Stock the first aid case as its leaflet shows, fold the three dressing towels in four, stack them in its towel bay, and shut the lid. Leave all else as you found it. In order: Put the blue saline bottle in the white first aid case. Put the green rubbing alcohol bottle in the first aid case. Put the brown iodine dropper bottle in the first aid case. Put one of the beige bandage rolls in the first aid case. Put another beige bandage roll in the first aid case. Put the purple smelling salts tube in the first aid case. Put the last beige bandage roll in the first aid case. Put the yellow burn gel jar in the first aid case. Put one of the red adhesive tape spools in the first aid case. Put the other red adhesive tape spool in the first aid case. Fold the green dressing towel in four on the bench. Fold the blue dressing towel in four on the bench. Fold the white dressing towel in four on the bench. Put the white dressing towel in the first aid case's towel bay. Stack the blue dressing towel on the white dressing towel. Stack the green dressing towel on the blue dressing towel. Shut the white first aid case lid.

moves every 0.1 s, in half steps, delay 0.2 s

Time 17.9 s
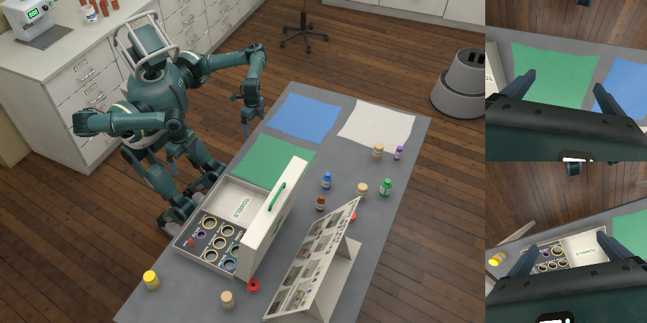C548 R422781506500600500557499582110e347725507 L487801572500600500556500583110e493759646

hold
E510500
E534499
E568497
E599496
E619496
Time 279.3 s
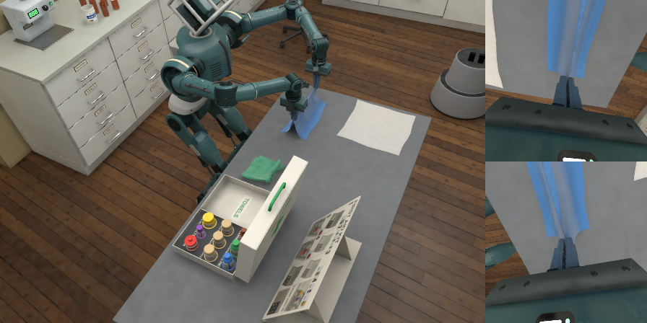C548 R532807593505600508587500451003e463738554 L562808647495600492413500549002e541746722

R502470446495500491500 L502470446495500491500
R500486438494500490500 L501484440494500490500
R500496436492500491500e468492476 L500494436494500490500
R500500436491500489500e469492478 L500500436494500490500
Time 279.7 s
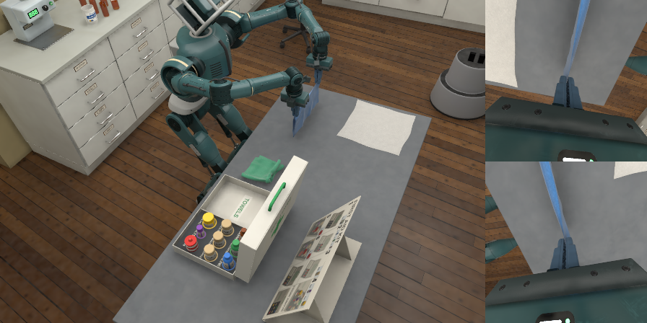C548 R533798583509599506587495451003e457736550 L563799637500599490413505549002e542743714

R499500434493500488500 L500502436493500488500
R499502436494502490500 L500500438493500488500
R499502441492502491500 L500498443494500490500
R499500453493500492500 L500500454495500491500
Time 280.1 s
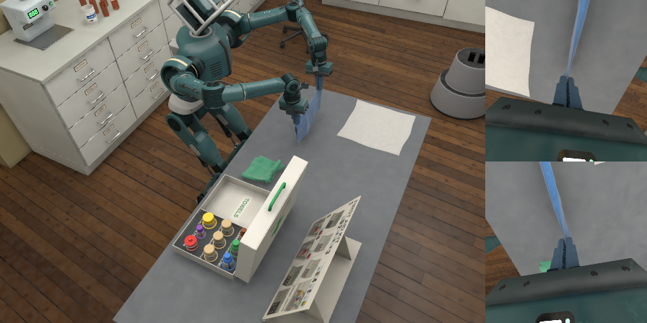C548 R533798571516599501587486452003e452735546 L563799625507599486414513549002e542743706

R499498466497500495500 L501500465496500493500
R501500481498500497500 L502500483498500497500
hold
hold
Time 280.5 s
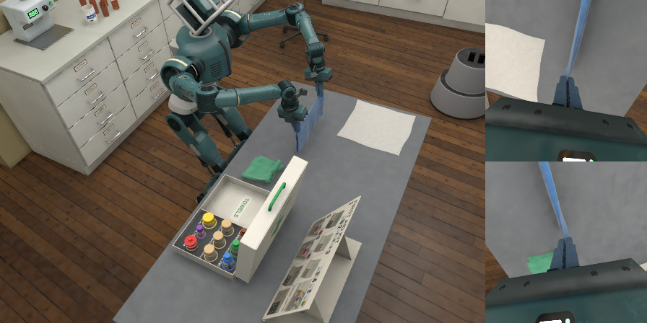C548 R532798560522598498585480452003e447736543 L563798614514598483415521548002e541742697

hold
hold
hold
L500500500
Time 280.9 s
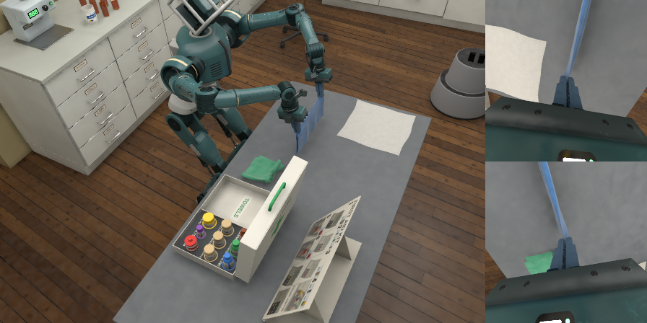C548 R533798560523597497585479452003e447736543 L563798614514597482415521548002e541742697

hold
R497508502498500497500 L497508502498500497500
R493516504495500491500 L493518504495500491500
R490526506492500486500 L491528508492500486500
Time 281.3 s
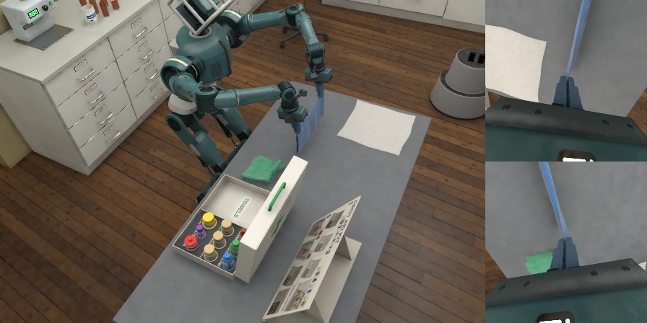C548 R533798560522597497585479452003e447736543 L563799614514597482415521548002e541742697

R485534506491500484500 L487536510490498483500
R479540512490500483500 L479540512490500483500e502502529
R474540515488502484500 L474538515490500483500
R469538518488502484500 L469536518490500483500
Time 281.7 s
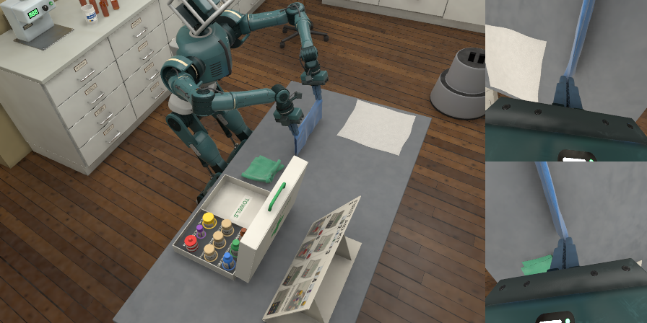C548 R530804561531595492583469454003e443737540 L561804615523595477417531546002e542744702

R467536519490500483500 L467538519491500484500
R465536520491500484500 L467536519491500484500
R463534521492500486500e483512491 L465534520492500486500
R465534520493500488500 L466534521493500488500
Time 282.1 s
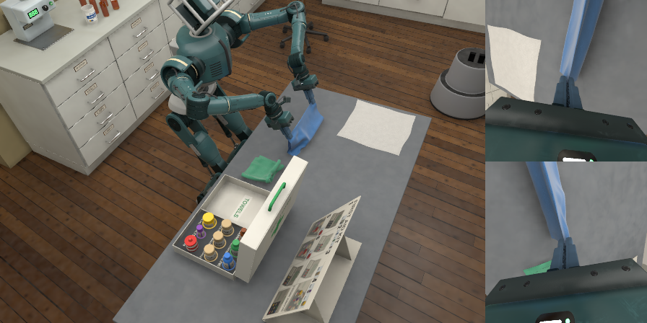C548 R523813565545588484577453457003e437740536 L553814619536588470423546543002e542746708

R465534520493500488500 L466536521493500488500
R464534518491500489500 L465534520493498488500
R464532518491500489500 L464532522493498488500
R464530518494502490500 L466530521494500490500
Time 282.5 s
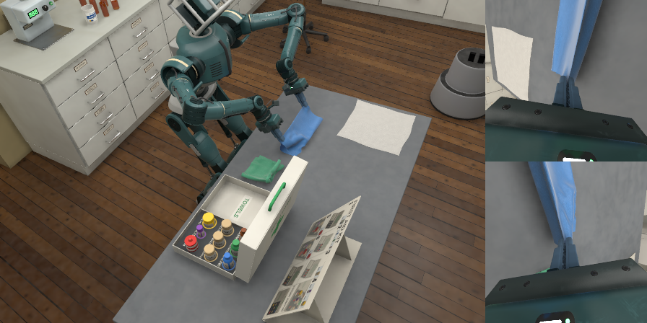C548 R516820569552583481573445459003e435743535 L546821623543583465427555541002e543750710

R467528519495502491500 L467528519495500491500
R469526518496500493500 L469524518495500491500
R468526516494500494500 L469524518498500492500
R475520512495500496500 L476520514499500494500e501518493
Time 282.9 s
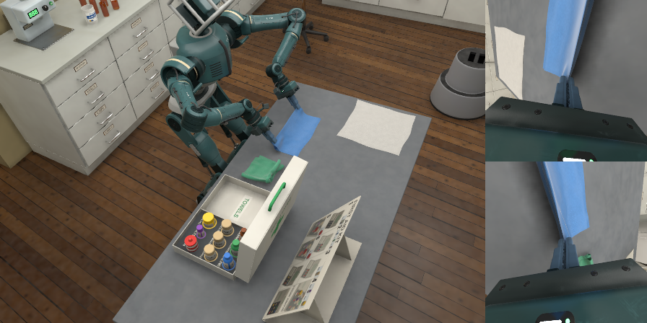C548 R507827574559577477567437462003e433752533 L538828628551577461432563538002e543758711

R481516511498500497500 L484516512498500497500e499512494
R488510507498500497500 L491510508498500497500e500506496
L495504503
hold
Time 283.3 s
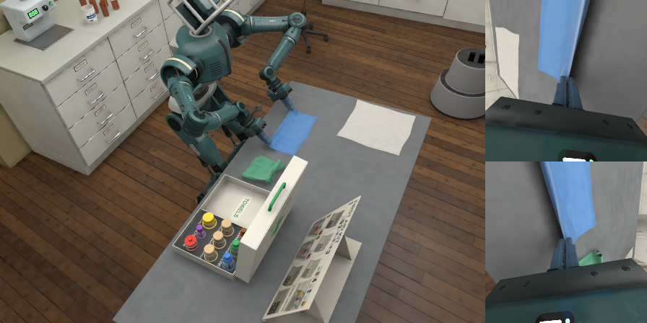C548 R502831577562575475565434463003e433756533 L533832631553574460435566537002e543761710

hold
R505496497500500500516 L504496500500500500516
R507492496500500500519 L505492497501500502519
R498486501502500503500 L498488501502500503500
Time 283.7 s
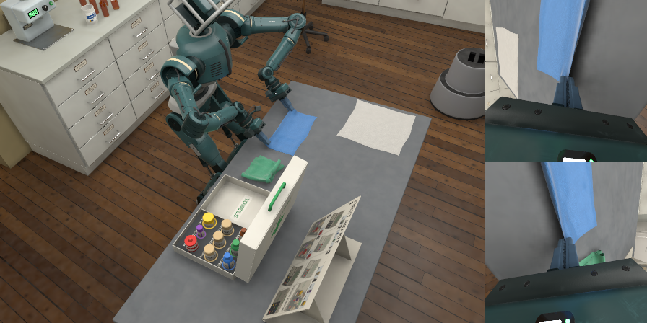C548 R502831577562574475565433464003e433756533 L532832631554574459435567537004e543761709

R488482507504500507514 L488482507504500507510
R480474514506500510500 L479472512506500510500
R481470515510502513504 L476468511508498514504
R492472509512508516500 L481472504503492517500
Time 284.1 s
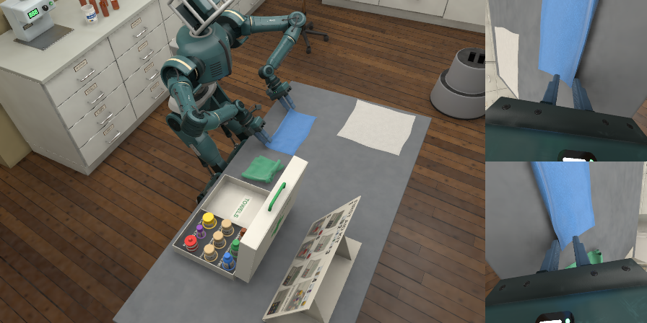C548 R500828578560577476567436462028e432753533 L531829632551577461433564538028e543758711

R504480503514516517503 L487480498497486520500
R514486497513524515500 L493488495493482520500
R522490494513528515500 L496490493489478522505
R527492491514528517500 L499492494489476522500
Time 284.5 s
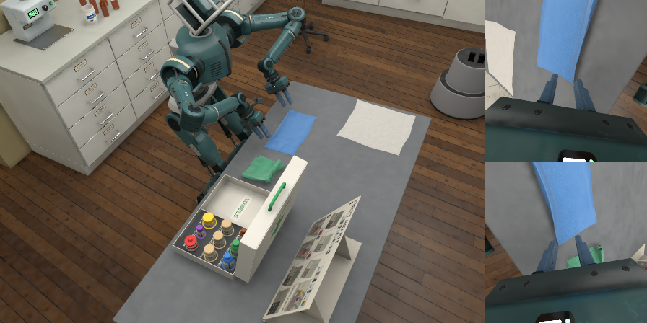C548 R499823579550584479570447453035e432748533 L527823633544583465424555534032e543755712

R530490492516528516505 L501492493488476520500
R530490492515528514500 L500492491488478520500
R530492492513528515500 L499492489488478520505
R528492493513528515500e520498507 L499494489488478520500e498500505
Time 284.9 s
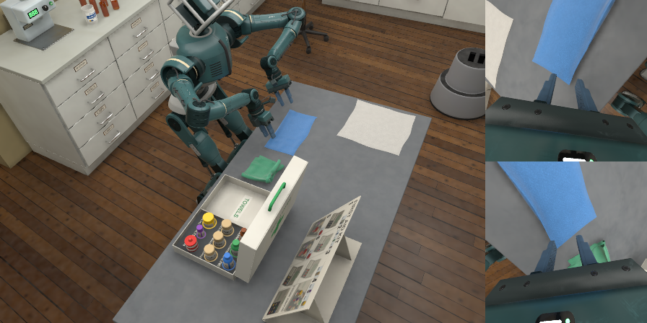C548 R506821577532592480562463431040e440745536 L527821631535587465410542513037e543757715

R528492493515528514505e529498516 L500494488489476522500
R529492491513528515500e529496516 L500492488489476522500
R530490492513528515500 L499494489488478520505
R529490495514528517500 L499496489488478520500
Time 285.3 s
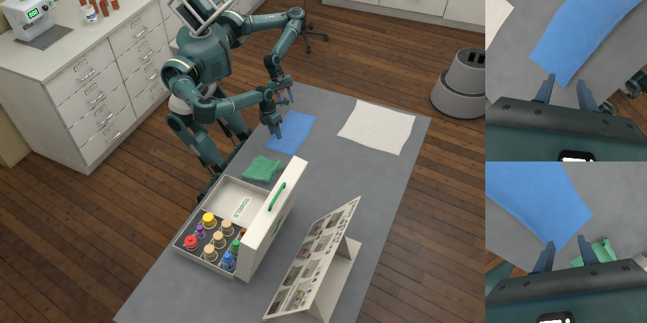C548 R512819576517597484549478416045e446745540 L527819628528589463404527493042e543757716

R529492495515528514505 L499494487490478519500
R529494498515528514500 L499496487489478522500
R528498500513530515500 L497498486488476520503
R530502508510530513500 L498498480492472514500
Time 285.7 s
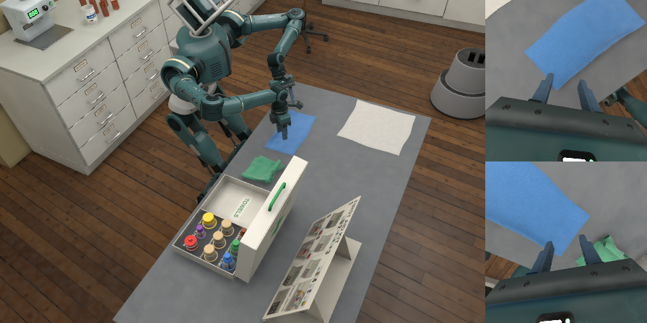C548 R519817574502600493531492405050e453746544 L526818626520589460404511475047e543760717

R531506515505532509500 L496502472498470508500
R531514519502534508500 L494508464499468503500
R533520525501534506500 L491514464498466501500
R531522531501534506500 L488518463500466500500
